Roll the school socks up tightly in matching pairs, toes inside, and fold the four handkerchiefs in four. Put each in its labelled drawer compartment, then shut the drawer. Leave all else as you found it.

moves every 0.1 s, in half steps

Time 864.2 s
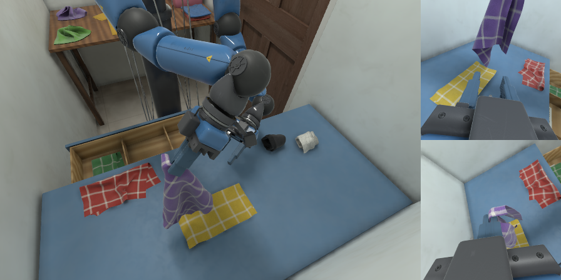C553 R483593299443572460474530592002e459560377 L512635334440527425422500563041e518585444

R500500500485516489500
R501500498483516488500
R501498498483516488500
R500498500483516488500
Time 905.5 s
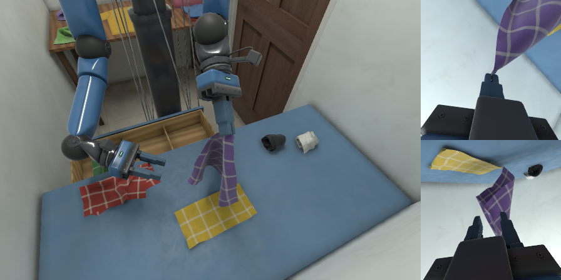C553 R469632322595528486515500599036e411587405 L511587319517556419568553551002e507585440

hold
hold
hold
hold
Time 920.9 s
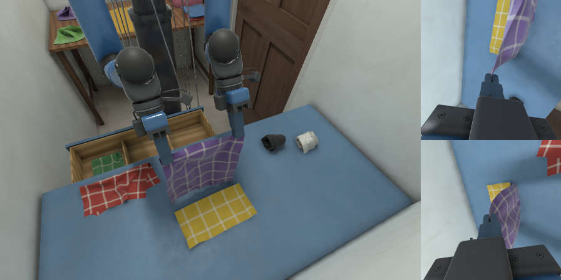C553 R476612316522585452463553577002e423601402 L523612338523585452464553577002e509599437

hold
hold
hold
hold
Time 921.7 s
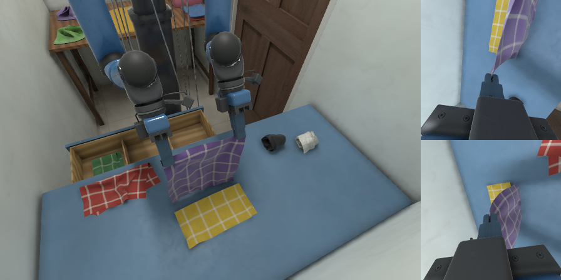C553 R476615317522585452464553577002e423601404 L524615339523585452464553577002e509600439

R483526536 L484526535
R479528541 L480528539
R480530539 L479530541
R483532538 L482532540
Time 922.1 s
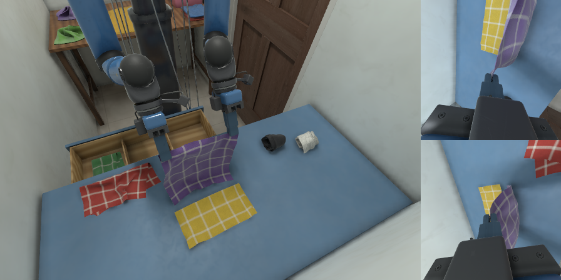C553 R472621325522584451464553577002e417603413 L520621348523585452464553577002e508602449

R483536536502500501500 L483534536502500501500
R483536536505500502500 L484536535504500502500
R483536536505500502500 L482536536505500502500
R482538536505500502500 L482536536505500502500
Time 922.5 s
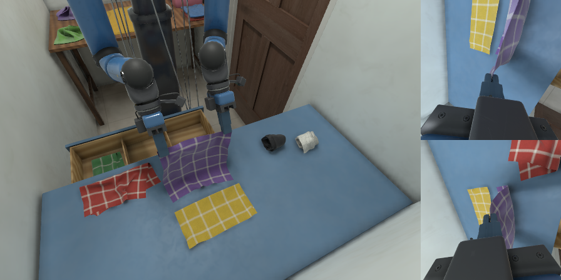C553 R469629333521586454464551578002e411604421 L516629356522586454463551578002e508603458

R482538534505500502500 L482538534505500502500
R484538535505500502500 L482538536507500503500
R483538536507500503500 L483538536506500505500
R483538536507498503500 L484538535506500505500
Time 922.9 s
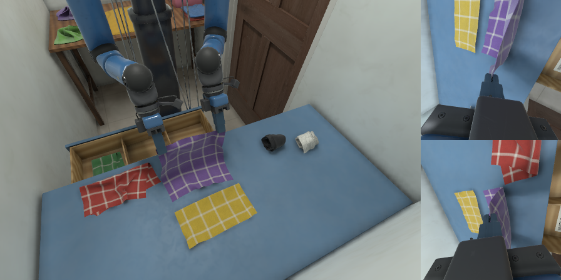C553 R465638341520588458463547580002e406604428 L512638364520589458462546580002e509604466

R484538535509498504500 L484538535509500504500
R482540534509500504500 L482538534509500504500
R482538534509500504500 L482540536509500504500
R483538536511500505500 L483538536511500505500
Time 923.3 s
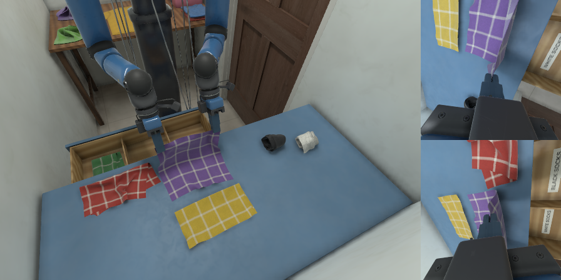C553 R461647349517591463461540583002e402603432 L508646371517592464461540583002e509604471

R484536535511500505500 L485534533511500505500
R487532529511500505500 L485532528511500505500
R490524522509500504500 L489524524509500504500
R493516516507500503500 L493516516506498505500
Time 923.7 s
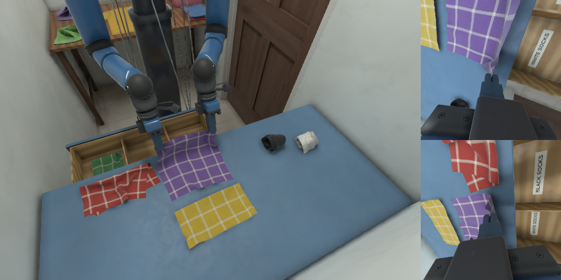C553 R459653355514594470460533586002e400602435 L506653377514594470460533586002e510603473

R496508509 L496510509
hold
hold
hold
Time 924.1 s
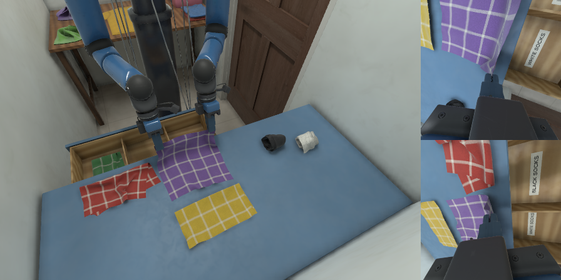C553 R458655357513595472460531586002e400602435 L505655379513595472459530586002e510603474

R498496495502502501500 L501496492503502499500
R494494489505504502500 L502494481506504501500
R494492480511504505500 L503492473509506504500
R499490473512506508500 L505490465511508505500
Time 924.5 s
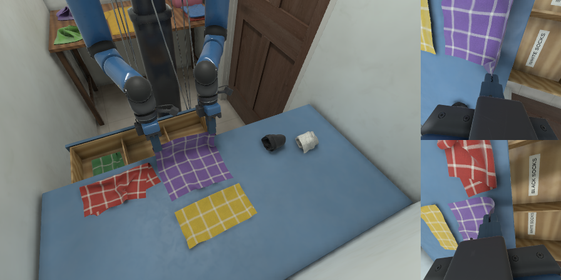C553 R457653353510597477462525589002e403603432 L505653374511597477462526589002e509604468

R503488469512506508500 L510488458513506506500
R509486465513502506500 L514484456513504506500
R515484458513500506500 L518482455513502506500
R518484455513502506500 L517484457511500505500
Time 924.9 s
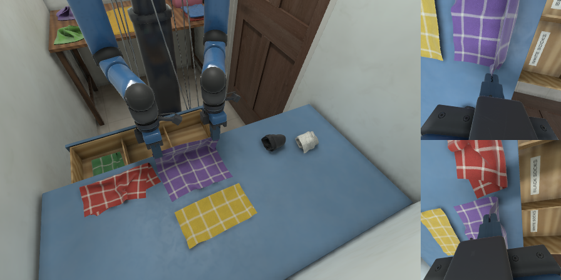C553 R459650345505599486463515592002e411604421 L509650365506599486463515592002e508603454

R518490455513500506500 L515490456511500505500
R516498455511500505500 L515498456514500504500
R514508456513500506500 L514508456514500504500
R513516457515500507500 L514516456513500506500
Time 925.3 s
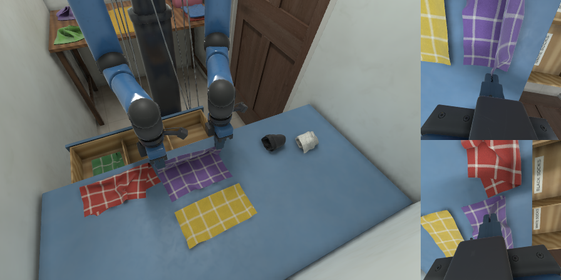C553 R463651335501600496462504593002e420602407 L512651355502600496463504593002e509600439

R512520459514500504500 L512522459513500506500
R511524461512500503500 L511524461513500506500
R510530463511500505500 L510530463511500505500
R509534467511500505500 L509534467511500505500
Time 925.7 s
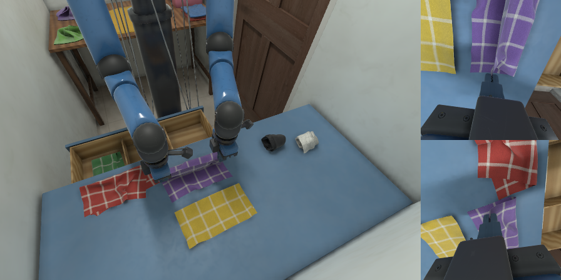C553 R465657326497600506462493592002e426598394 L514657346498600506463494593002e511593424

R510538469511500505500 L509536471511500505500
R509538471509500504500 L508536473509500504500
R506536476507500503500 L507536475507500503500
R506532483507500503500 L506534481507500503500
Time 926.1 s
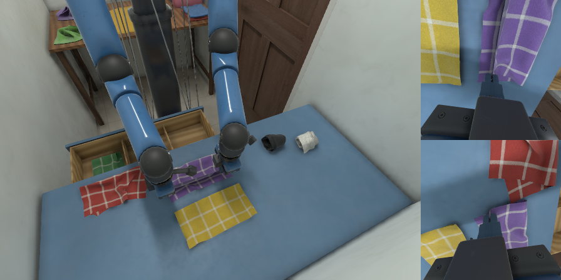C553 R467665321494599513463486592002e432592382 L516665341495599513463486592002e513584410

R504526486505500502500 L504526486505500502500
R502518490 L503518493504500502500
R500508496502500501500 L501510498
R500502500
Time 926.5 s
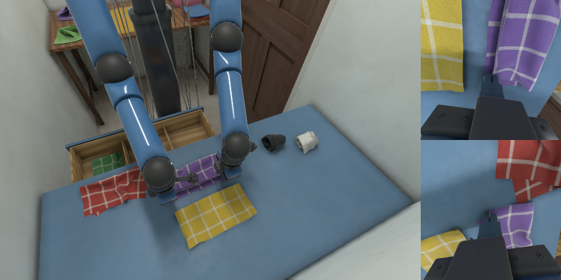C553 R467669318493598516463483591002e435587376 L516669338494599516463483591002e514576401

hold
hold
R502498501 L501500503500498500500
R503500499500498500500 L503500503500496500500
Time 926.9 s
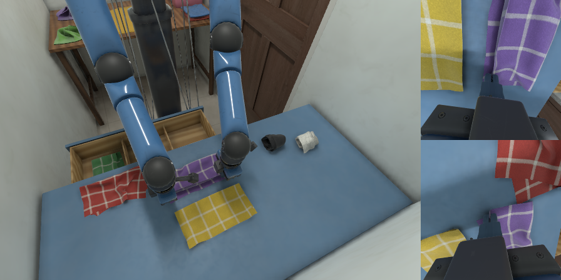C553 R468669319493598516463483591002e435587376 L516669339494599516462483591002e514577401

R505500498500494500500 L504500506500494500500
R510498498502492501500 L503502508500494500500
R511498496502494501500 L506502507498492499500
R508500497503494499500 L506502507498492499500
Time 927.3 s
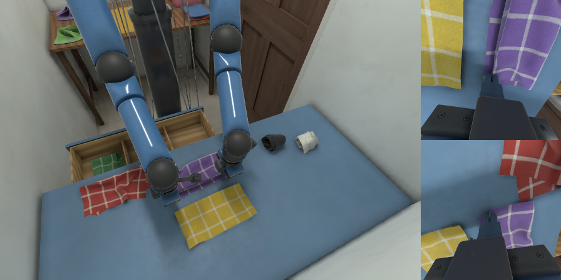C553 R469670318492598517458482589002e437585374 L517670340493599514458484589002e514579404

R507500499503494499500 L504502506500494500500
R505500498500496500500 L502500505500496500500
hold
hold
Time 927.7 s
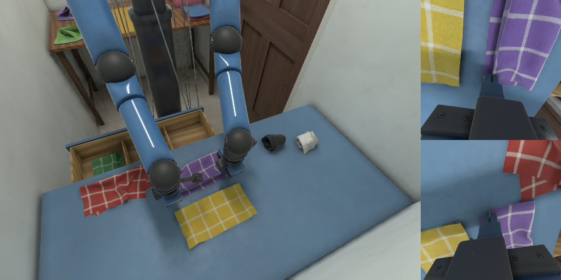C553 R470670317492598517456481588002e438584373 L518670341493599514455484588002e515581406

L500500500
hold
R500500500500500500526 L500500500500500500526
hold
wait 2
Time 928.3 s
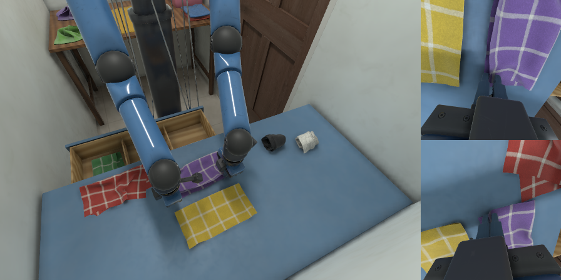C553 R470670317492598517456482588013e438584373 L518670341493599514455484588018e515581406

hold
hold
hold
hold
R500492500 L501492498
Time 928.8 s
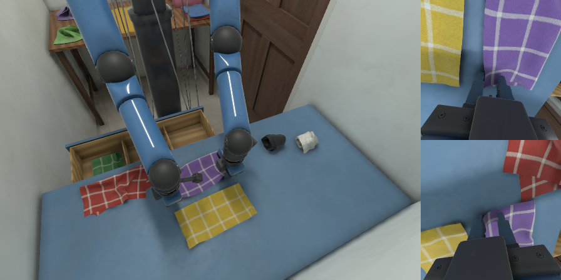C553 R470670317492598517456481588028e438584373 L518670341493599514455484588028e515581406

R501484498 L501484498500500500503
R502476496 L501478498
R502470496500500500507 L502470496500500500505
R501466498 L501464498
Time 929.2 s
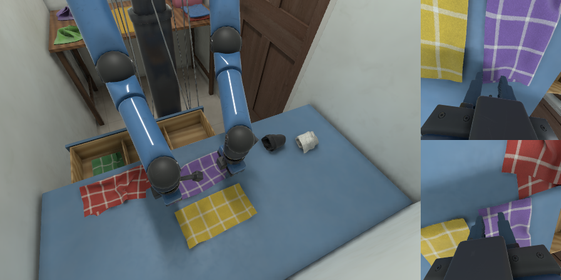C553 R471666317492598516456482588028e437585374 L518666340493599514455485588033e515582408

R501462498500500500514 L500462500500500500503
R501460498 L500460500
R500460500502500501505 L500460500500500500503
R499464502 L499466502
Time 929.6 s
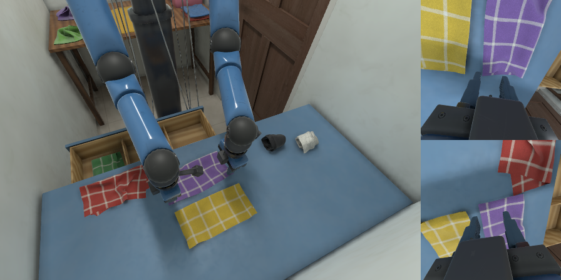C553 R471656316492598517456482588047e437586375 L518656340493599513455485588039e514585410

R499468502500500500503 L500468500
R499476502 L500474500
R500482500 L500482500
R500490500 L500490500
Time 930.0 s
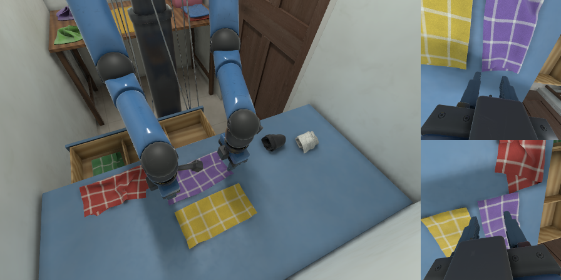C553 R471651317492598517456482588050e436587376 L518651340493599514455485588039e514585411

L500496500
hold
hold
R505500502500494500500 L508498506500500500503
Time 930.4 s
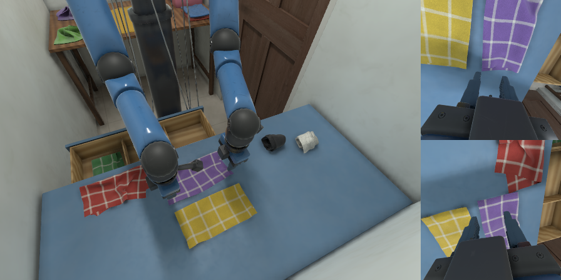C553 R471650316492598517456481588050e436587376 L518650340493599514456485588039e514585411

R512500508501486498500 L517496510498500499504
R516502514499480497500 L524496515496502498500
R520504518499476497500 L530494520496502498507
R524504520499472497500 L538492524495502498500
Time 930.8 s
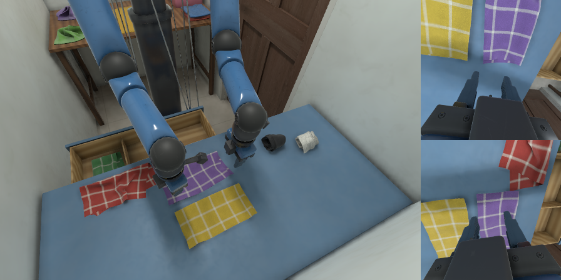C553 R475651319491598515441483579050e437587378 L525649344494599511456488589046e516588415

R526504521498468495500 L541492525495504498500
R528504521498466495500 L543492526495504498500
R528504521500466496500 L543492526493502497505
R528504521500466496500 L542494528493502497500
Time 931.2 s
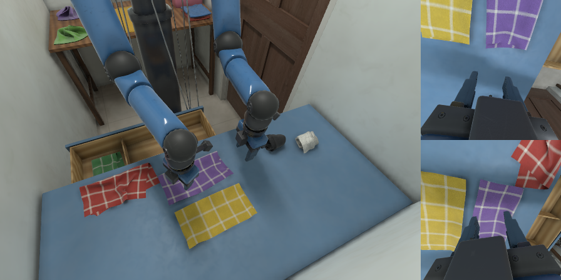C553 R480652323491599512424485564050e439589381 L533647348496600506458493590051e518592423

R528506521497466497500 L542492528495502498500
R528506521497468497500 L543492526495502498500
R528504521500468496500 L543492526495502496504
R528504521500466496500 L541492525495504496500
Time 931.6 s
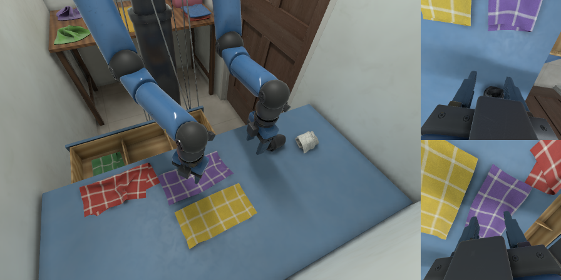C553 R487653329492599508409489539050e441590385 L544646355499600502460498592055e520595429

R528504520500466496500 L541492525495504498503
R528504520500468496500 L543492526493502497500
R528504520498468495500 L543492526493502497500
R529504522498466495500 L541492525495502498500
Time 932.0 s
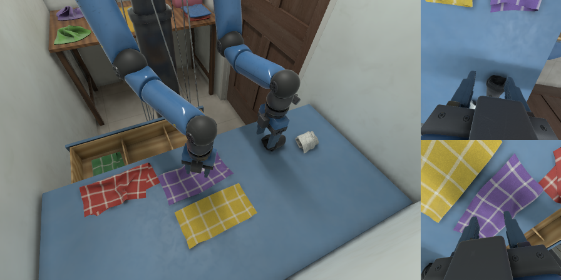C553 R494654333493600505401493515050e443590387 L554644361501600496462504592058e522597435

R528504521497466497500 L540492527495502498505
R528506521499468497500 L543492526495504498500
R528506521500468496500 L543492526495504498500
R528504521500466496500 L543492526494502495500
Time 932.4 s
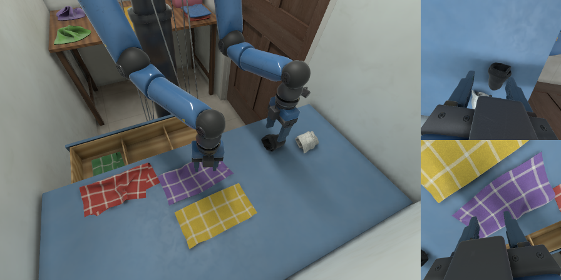C553 R499656337495600503400495492050e444591390 L562642366502600492464508593063e523599439

R528504521498466495500 L541492525494502495504
R529504522498468495500 L541490525495502498500
R528504521500468496500 L540490527495502498500
R527504519500470496500 L539492525495502498500
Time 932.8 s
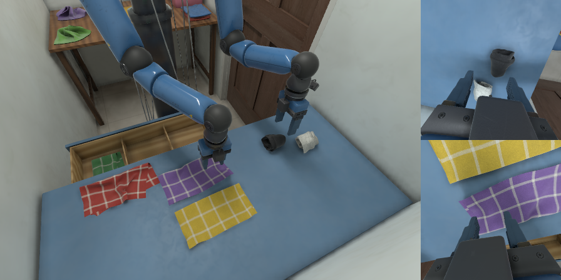C553 R507657342498600501407498464050e446591392 L572640372504599487466514593067e524599443

R523504517499474497500 L535494520495502498503
R518504515499478497500 L526494516496502498500
R511502509499486497500 L518496513498502499500
R506500507501494498500 L510498507
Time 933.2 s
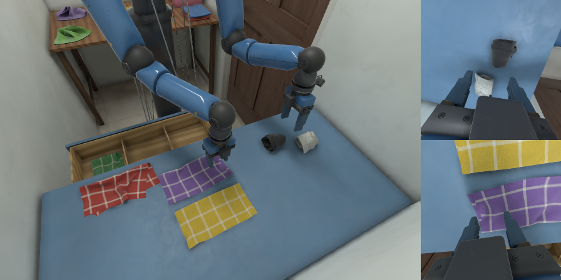C553 R510657345500600500412500452050e447591394 L578639375505599484467517593070e526600445

R501500503500498500500
hold
hold
R500506500
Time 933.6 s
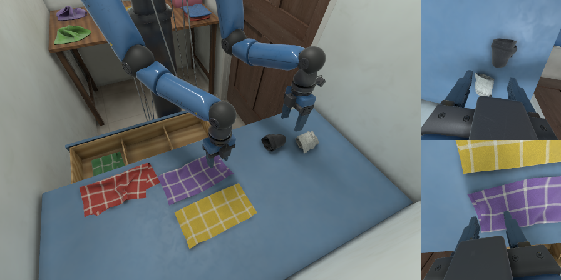C553 R510658345500600500413500451050e447591394 L578639375505599484467517593070e526600445

R501512503
R503520503
R503528503
R501532503
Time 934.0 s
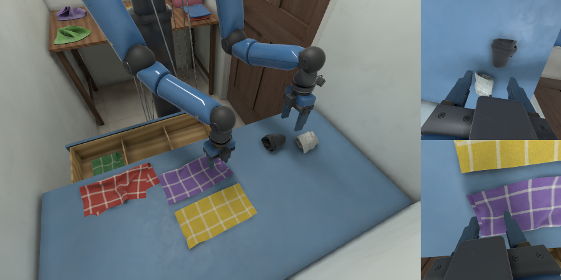C553 R511662346499600500413499451050e448590393 L578639375505599484467517593070e526600445

R503534503
R503534503
R503530503
R501522503
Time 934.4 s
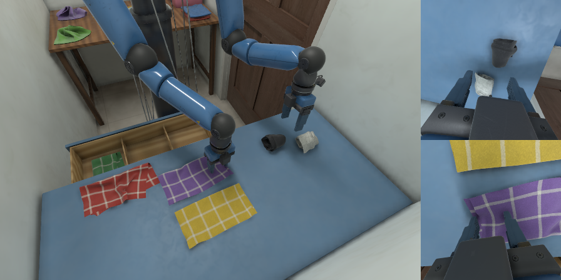C553 R511670346499600500413499451050e450589392 L578639375505599484467517593070e526600445

R501514503
R500508500
hold
hold
hold
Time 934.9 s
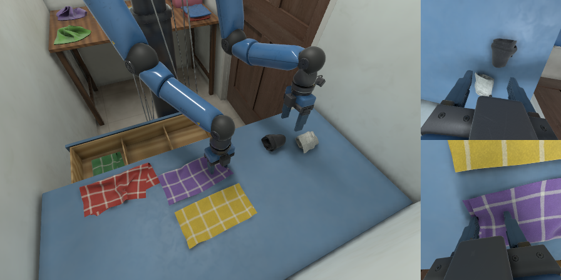C553 R511672346500600500413500451050e450589392 L578639375505599484467517593070e526600445

R500500500
R500504500
R500506500
R499508502
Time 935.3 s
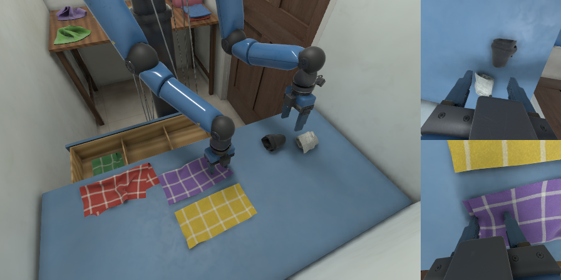C553 R511673346500600500413500451050e451588392 L578639375505599484467517593070e526600445

R499508502
hold
hold
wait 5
R499508502499500502493
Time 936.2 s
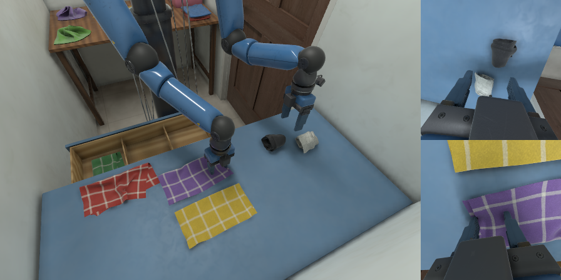C553 R511673346500600500413500451050e451588392 L578639375505599484467517593070e526600445

hold
hold
R497508501500500500504
hold
